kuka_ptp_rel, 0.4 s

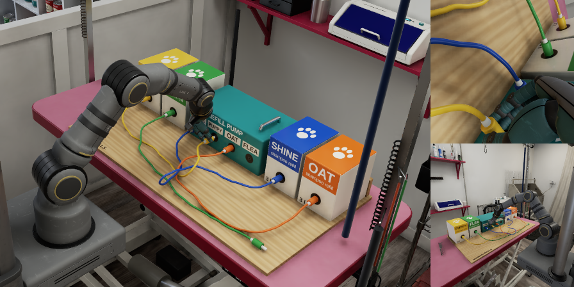R joints 13 35 17 88 12 34 -99, 591 36 897, 36 -35 -87, 21 93 -29, 12, tips 12 23 105, 18 47 106, 3 49 105. Torso joints 512. Base. Camera -536 -992 1889, 63 55 -55, 69 -72 7

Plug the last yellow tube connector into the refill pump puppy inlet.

PTP_REL {A1 -0.15, A2 0.31, A3 -0.11, A4 -0.66, A5 -0.13, A6 0.33, A7 0.14}
GRIP(0.0)
